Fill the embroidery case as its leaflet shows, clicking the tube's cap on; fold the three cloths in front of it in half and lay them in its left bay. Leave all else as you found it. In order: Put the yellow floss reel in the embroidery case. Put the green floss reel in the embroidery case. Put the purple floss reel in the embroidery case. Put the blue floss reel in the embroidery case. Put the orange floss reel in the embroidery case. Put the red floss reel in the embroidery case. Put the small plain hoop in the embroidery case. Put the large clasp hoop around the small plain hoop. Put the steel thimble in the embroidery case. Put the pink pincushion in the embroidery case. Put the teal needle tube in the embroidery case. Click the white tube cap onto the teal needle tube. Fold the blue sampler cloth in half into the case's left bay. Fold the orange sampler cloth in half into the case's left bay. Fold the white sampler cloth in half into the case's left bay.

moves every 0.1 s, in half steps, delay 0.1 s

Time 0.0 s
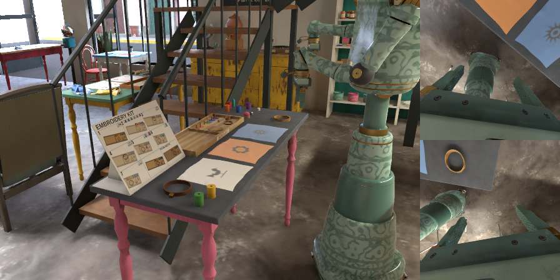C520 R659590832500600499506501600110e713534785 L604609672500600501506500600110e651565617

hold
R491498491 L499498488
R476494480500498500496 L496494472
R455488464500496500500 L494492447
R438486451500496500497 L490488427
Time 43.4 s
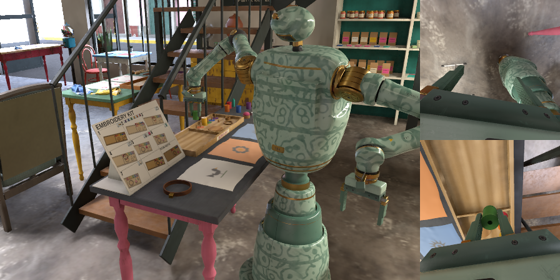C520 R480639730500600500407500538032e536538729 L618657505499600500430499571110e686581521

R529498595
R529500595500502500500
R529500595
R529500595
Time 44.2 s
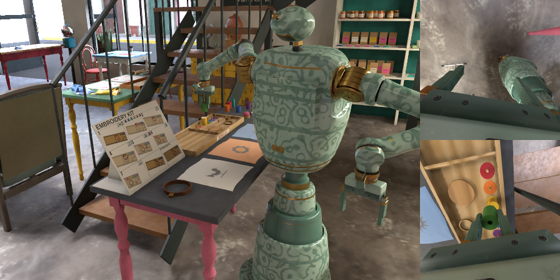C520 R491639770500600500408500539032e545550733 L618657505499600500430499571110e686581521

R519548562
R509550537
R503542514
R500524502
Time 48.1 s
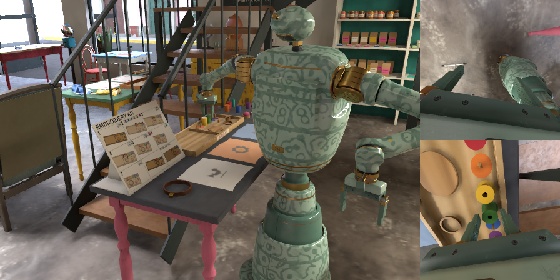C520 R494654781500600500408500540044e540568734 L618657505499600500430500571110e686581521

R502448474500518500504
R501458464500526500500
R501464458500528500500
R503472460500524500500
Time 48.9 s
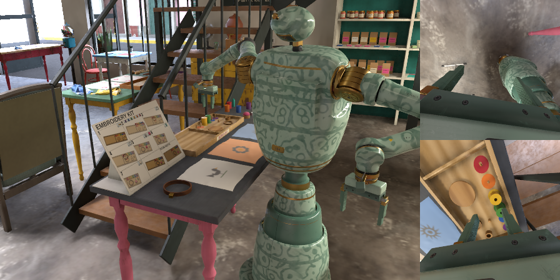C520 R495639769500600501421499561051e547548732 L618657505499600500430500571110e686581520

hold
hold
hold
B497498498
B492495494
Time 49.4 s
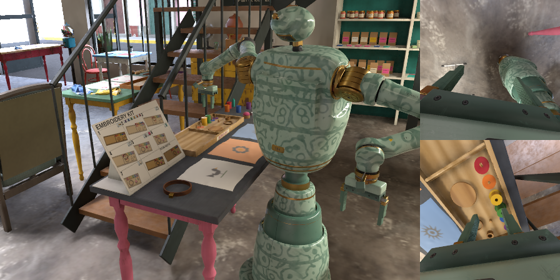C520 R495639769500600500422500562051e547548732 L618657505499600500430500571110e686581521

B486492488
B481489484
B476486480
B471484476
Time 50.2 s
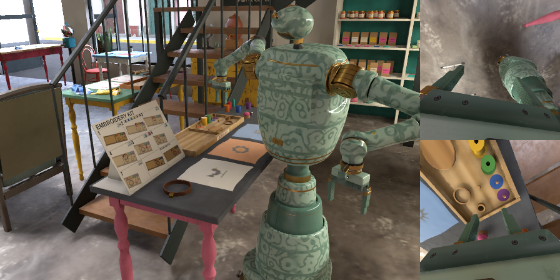C520 R518639799500600500429500570051e566548757 L612658524499600500438499578110e681581532

B456476464
B455476464
B456475464
B457476464
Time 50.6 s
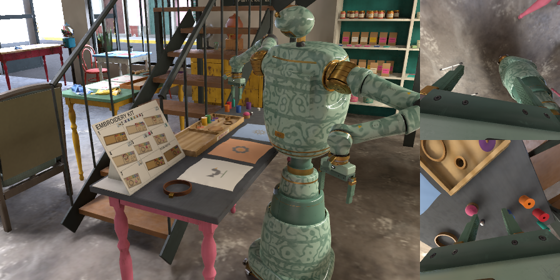C520 R544639826500600500436500577051e586548779 L608658542500600500446500584110e677581543

B458477465
B460479468
B464480471
B468482473
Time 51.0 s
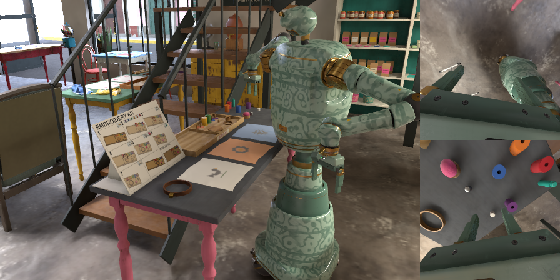C520 R571639850500600500444500583051e608548798 L606657561500600500455500589110e675581554

B472484477
B477487481
B482490486
B488493490
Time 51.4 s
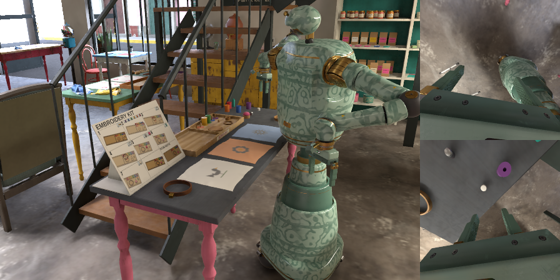C520 R590639864500600500450500587051e624548810 L606657573500600500461500592110e674581562

B494496495
hold
hold
hold
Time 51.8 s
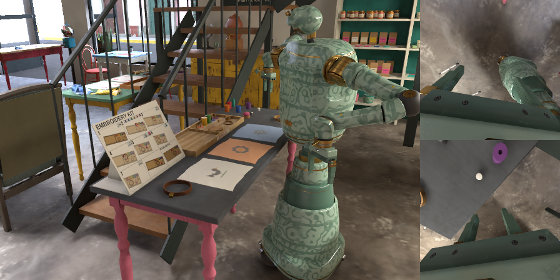C520 R596639868500600500452500588051e629548813 L606657577500600500463500593110e674581564

hold
hold
hold
R496500500
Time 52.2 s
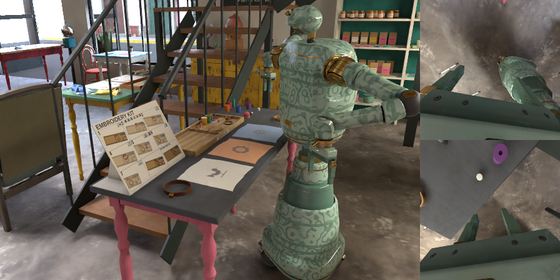C520 R596639867500600500452500588051e629548813 L606657577500600500463500593110e674581564

R482504499
R464508497500498500500
R442512497
R428514496500498500500
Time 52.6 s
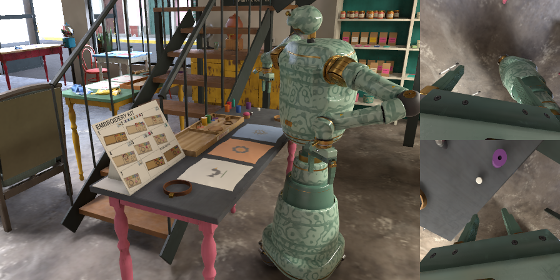C520 R592640867500600500452500587051e627548814 L606657577499600500463499593110e674581564

R422516496500498500500
R420518496500496500500
R422522496
R426526496500498502500
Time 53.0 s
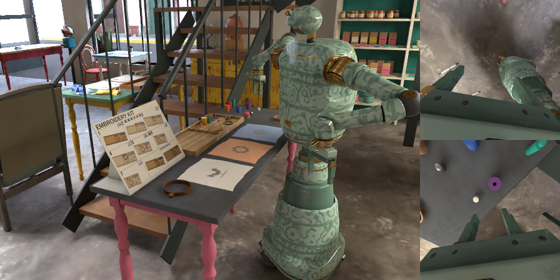C520 R577643866501600500450500587051e617550818 L606657577500600500463500593110e674581564

R450530498
R476532498
R494522500
R498512500
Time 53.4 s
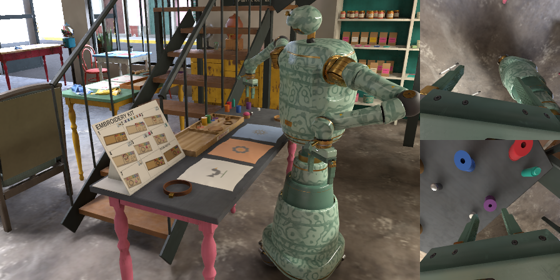C520 R566649865500600500449500586051e608555821 L605657577500600500463500593110e674581564

R500504500
hold
hold
hold
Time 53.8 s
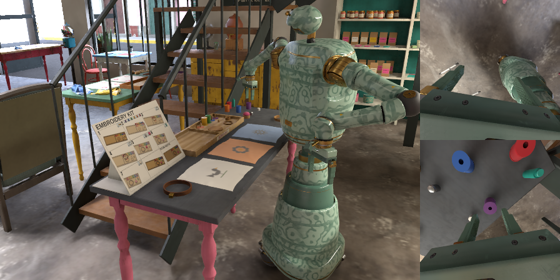C520 R565651865500600500449500586051e608556821 L606657577500600500463500593110e674581564

R498508500
R494516500
R492526497
R492532497500498500500
R496534498
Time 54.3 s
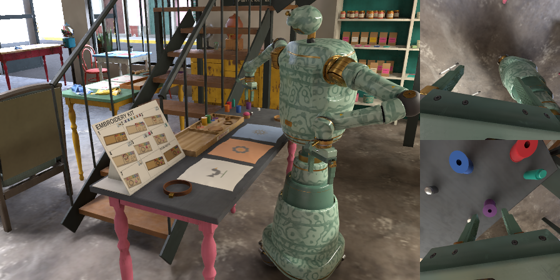C520 R564654865500600500449500586051e606558822 L606657577500600500463500593110e674581564

R498534500
R500528500
R500520500
R500512500
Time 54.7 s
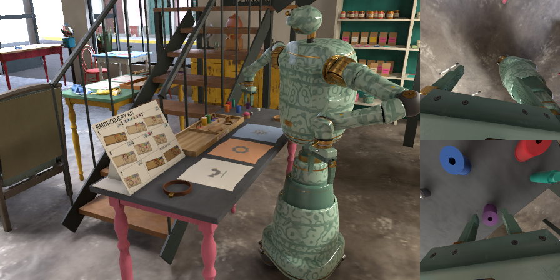C520 R564661865500600500448500586051e604562823 L606657577500600500463500593110e674581564

hold
hold
R500500500
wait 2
R500500500500500500497
hold
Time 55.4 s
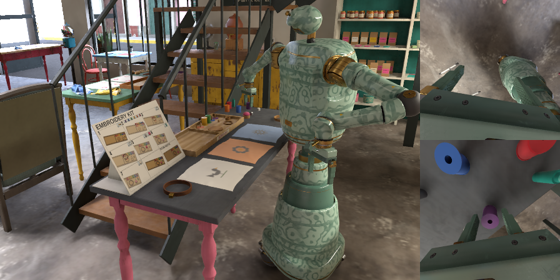C520 R563663865500600500448500586051e603563823 L606657577500600500463500593110e674581564

R500498500500500500497
R500498500500500500497
hold
R500500498500500500497
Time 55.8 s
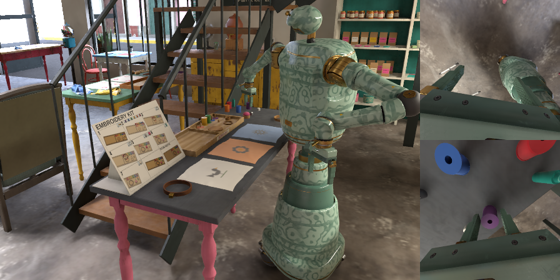C520 R563663865500600500448500586045e603563823 L606657577500600500463500593110e674581564

hold
R500500500500500500497
hold
R500500500500500500497
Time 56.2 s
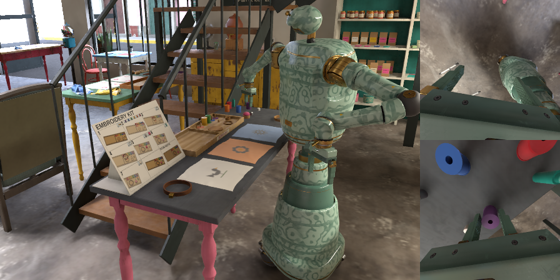C520 R563663865500600500448500586039e603563823 L606657577500600500463500593110e674581564

hold
R500498500500500500497
hold
R502500500500500500497
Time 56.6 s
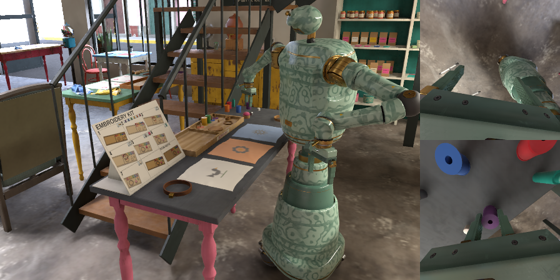C520 R563663865500600500448500586033e603563823 L606657577500600500463500593110e674581564

hold
R500500500500500500497
R500500500
hold
hold
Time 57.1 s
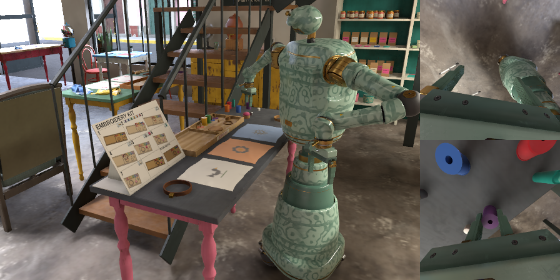C520 R563663865500600500448500586031e603563823 L606658577500600500463499593110e674581564

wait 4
R500502500
hold
hold
R500480500
R500458500
R500432500
R496420496
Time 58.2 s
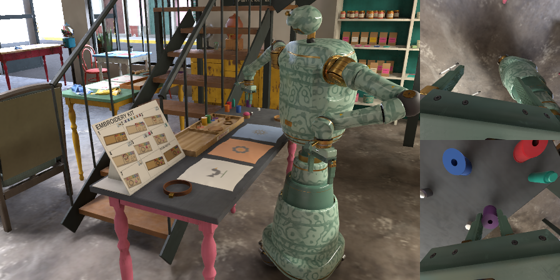C520 R563657865500600500448500586031e604560822 L605657577500600500463500593110e674581564

R479424480500496500500
R463440463500490500500
R448466448500484500500
R439488439500482500500
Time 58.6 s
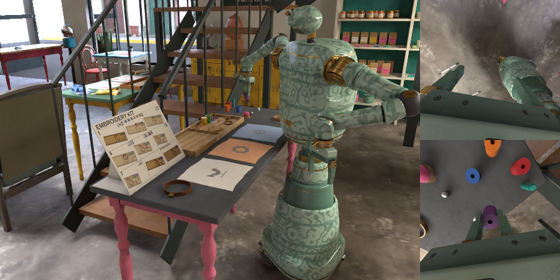C520 R559643860500600501445500583031e607550821 L606657577500600500463500593110e674581564

R435498435498482500500
R435500435498482500500
R437500435500482500500
R437500435500482500500
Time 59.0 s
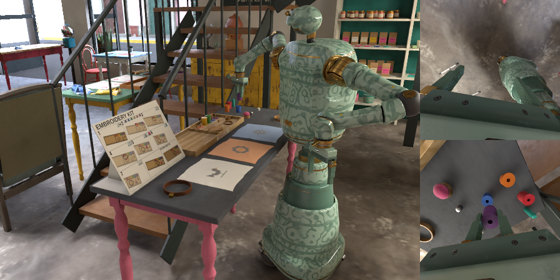C520 R545642846500600500434500575031e602547821 L606657577500600500463500593110e674581564

R437498437500482500500
R437498437500482500500e468512503
R437500435498482500500
R437500435498482500500
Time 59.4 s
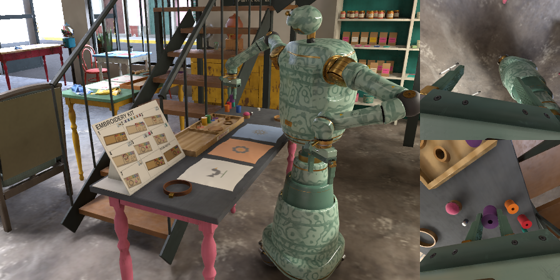C520 R532642832500600501425500566031e594548821 L605657577500600500463500593110e674581564

R437500437500482500500
R437500437500482502500
R437500435500482502500
R437500435500482500500
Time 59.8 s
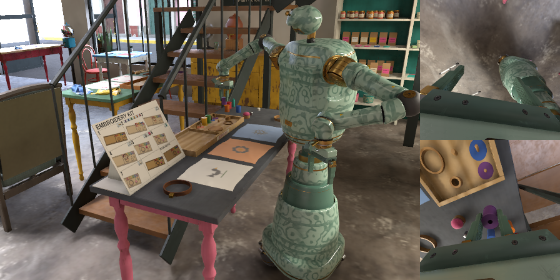C520 R519642819500600500417500555031e584551821 L605657577500600500463500593110e674581564

R439508437500482500500
R444516443498484500500
R463528463500490500500
R485536485
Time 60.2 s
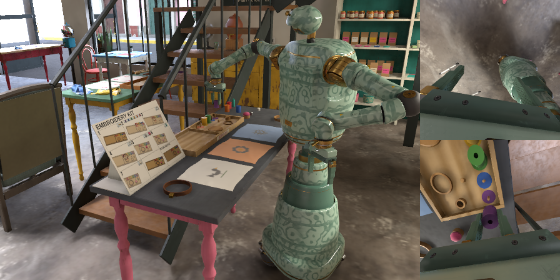C520 R507644806501600500411501545031e573558820 L605657577500600500463500593110e674581564

R498528496500500502500
R502514500
hold
hold
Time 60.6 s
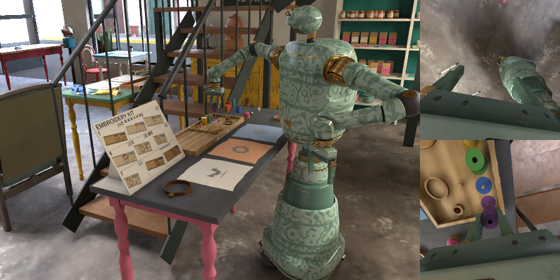C520 R506649805500600500410500544031e569560819 L606657577500600500463500593110e674581564

R500500502
hold
R500500500
R500500496
R499502492
R499504492
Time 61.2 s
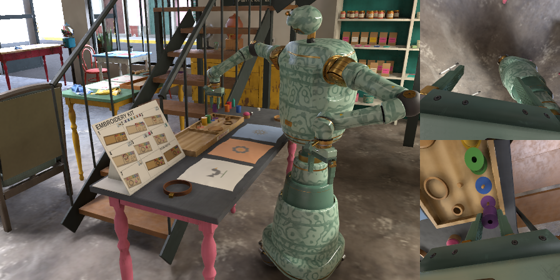C520 R506650805500600500410500544031e569561819 L606657577500600500463500593110e674581564

R499506492
R501506492
R501504492
R500506496
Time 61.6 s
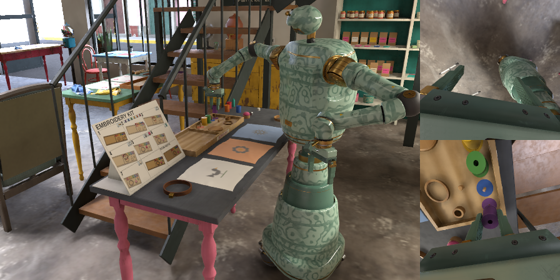C520 R506651803500600500410500544031e568561819 L606657577500600500463500593110e674581564

R500508498
R500510500
R500510500
R500510502
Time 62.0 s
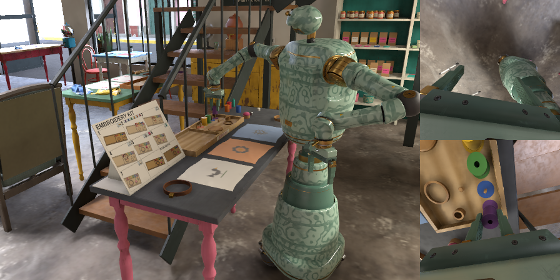C520 R506653802500600500410500544031e568562818 L606657577500600500463500593110e674581564

R500510502
R500510500
R502510498
R502510500
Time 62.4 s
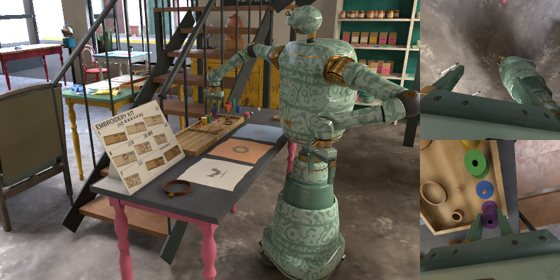C520 R506655803500600500410500544031e567563818 L606657577500600500463500593110e674581564

R500510500
R500510500
R500510500
R500508500
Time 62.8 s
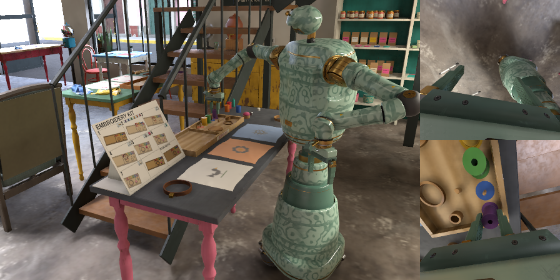C520 R506657802500600500410500544031e566564818 L606657577500600500463500593110e674581564

R500508500
R500510500
R500510500
R502506500
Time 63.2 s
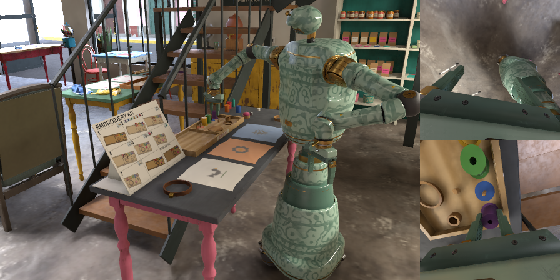C520 R506659803500600500410500545031e565564817 L606657577500600500463500593110e674581564

R500500500
hold
hold
hold
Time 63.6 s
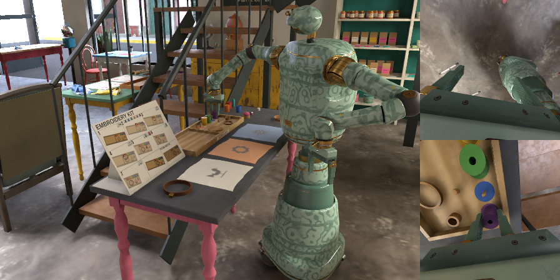C520 R506660802500600500410500544031e565565817 L606657577500600500463500593110e674581564

hold
hold
R502500500500500500513
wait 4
R500498500
hold
hold
R500480500
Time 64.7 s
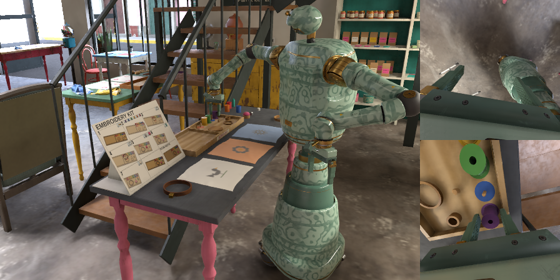C520 R506660802500600500410500544044e565564817 L606657577500600500463500593110e674581564

R502458502
R507438509
R517432517500504500503
R533450535500512500500
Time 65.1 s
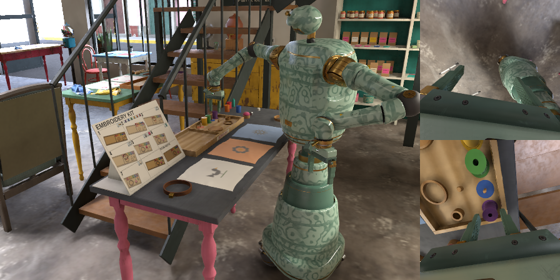C520 R506652803500600500410500544044e568561818 L605657577500600500463500593110e674581564

R548474552500518498500
R557492561500520498500
R561498563500520500500
R561498561500520500500e550474504
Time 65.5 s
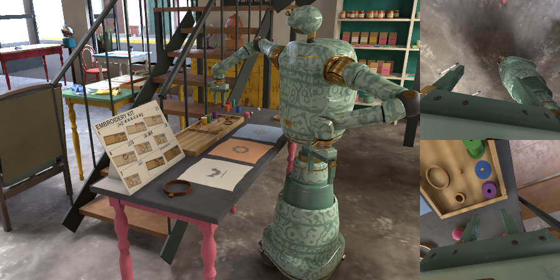C520 R515645813500600500416500554047e577553820 L606657577500600500463500593110e674581564

R559496561500518500503
R559498563500518500500
R559498563500520500504
R561498563500520500500
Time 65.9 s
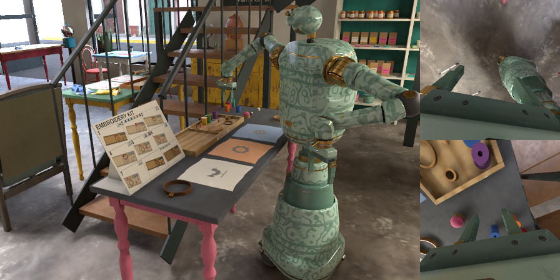C520 R528645826500600500424500565050e587548821 L606657577500600500463500593110e674581564

R561498563500520500500
R559504561500520500500
R554512556500518500500
R535526537500510498500
